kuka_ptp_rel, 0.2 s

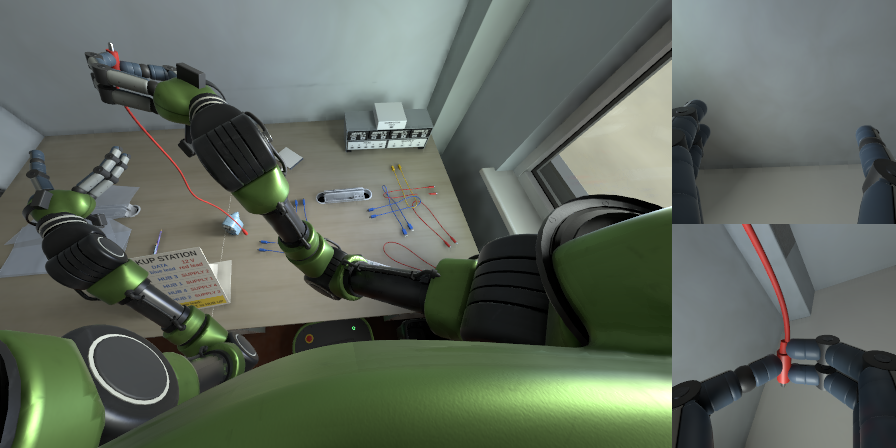R joints -49 35 129 -27 -77 -55, 512 223 1558, 49 83 28, -85 37 38, 3, tips 0 -10 127, 12 10 131, -12 10 130. L joints 36 0 141 1 -40 -91, 550 432 1388, 99 -10 13, 9 99 11, 126, tips 0 75 146, 12 -74 147, -12 -74 147. Torso joints 749. Base. Head -12 62. Camera 111 -13 1734, 45 -10 -89, -21 -98 0

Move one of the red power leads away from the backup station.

R: PTP_REL {A1 0.00, A2 -0.05, A3 0.25, A4 0.02, A5 -0.11, A6 -0.21}
R: GRIP(0.0)
L: PTP_REL {A1 -0.16, A2 -0.09, A3 0.20, A4 -0.24, A5 -0.06, A6 0.12}
SET_base({forward -41.7, left -1.8, turn_left 3.93})
